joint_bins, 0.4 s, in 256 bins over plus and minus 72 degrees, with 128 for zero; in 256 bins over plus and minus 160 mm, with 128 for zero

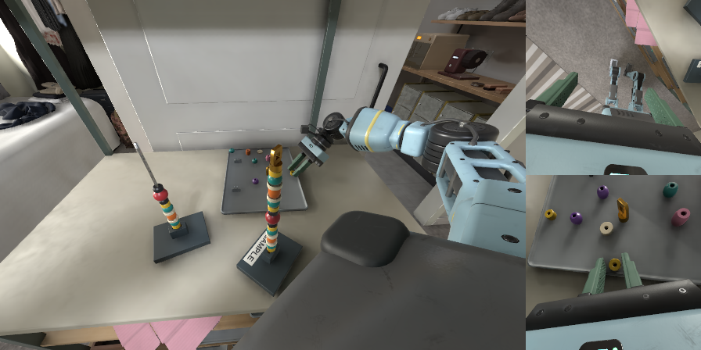R joints 99 79 -85 72 -44 69 -89, 504 -510 23, 27 63 -73, 92 -39 0, 27. L joints 154 47 -85 128 129 -99 84, 318 181 287, 0 0 -100, 0 -100 0, 110. Torso joints 390. Base. Head -43 40. Camera 183 -58 462, 56 -52 -65, -68 -73 0

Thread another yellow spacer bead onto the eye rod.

129 129 129 129 127 129 130 31 128 128 128 128 128 128 128 255 128 128 128 128 128 128
